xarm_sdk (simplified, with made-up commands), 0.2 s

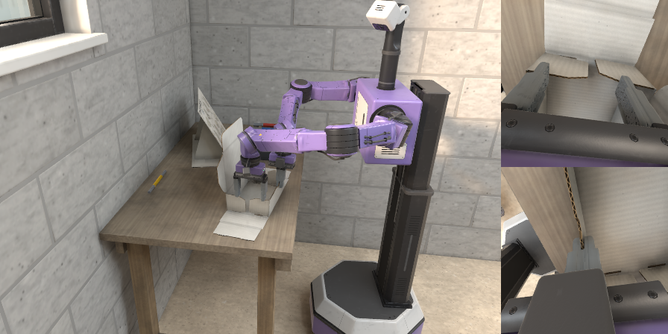R 433 140 63, 6 13 -99, 97 -25 3, 2. L 539 273 84, -1 1 -100, 97 -26 -1, 87. Base. Camera 457 1559 801, 6 -90 -43, -100 -7 0
right.set_servo_cartesian([433.3, 140.0, 62.6, 178.4, -8.3, 75.9])
right.set_gripper_position(22)
left.set_servo_cartesian([538.7, 272.8, 84.2, -179.4, -0.2, 74.8])
left.set_gripper_position(787)
base.move(0.0, 0.0, 0.0)

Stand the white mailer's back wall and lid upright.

right.set_servo_cartesian([435.7, 139.4, 58.4, 178.8, -7.8, 75.1])
right.set_gripper_position(1)
left.set_servo_cartesian([540.0, 273.3, 76.2, -178.2, 0.0, 74.8])
left.set_gripper_position(792)
